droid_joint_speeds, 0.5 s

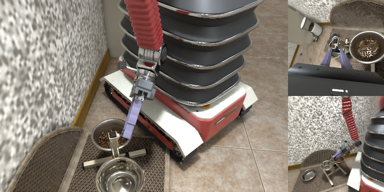R joints 70 110 90 -7 -72 61, 207 -430 284, 37 -69 -62, -65 29 -71, 32. Camera 587 -665 819, -59 47 -65, 63 78 -1

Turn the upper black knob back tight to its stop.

[0.32, 0.15, -0.19, -0.56, -0.16, 0.15, 0.66]
